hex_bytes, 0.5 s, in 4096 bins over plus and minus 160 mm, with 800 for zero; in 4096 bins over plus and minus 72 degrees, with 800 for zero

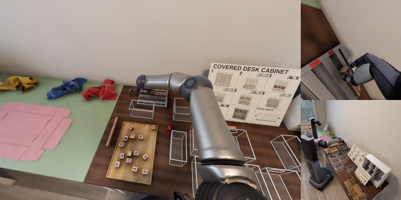R 2 576 566, 22 98 1, 11 -4 99, 9, tips 14 24 104, 13 53 105, 5 37 53, -8 36 47. Base. Head -20 49. Camera 612, 0 76 65, 100 0 0

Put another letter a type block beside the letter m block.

8087FF81B800800800FFF7F28047FF800800800800800800800800800800800800800800
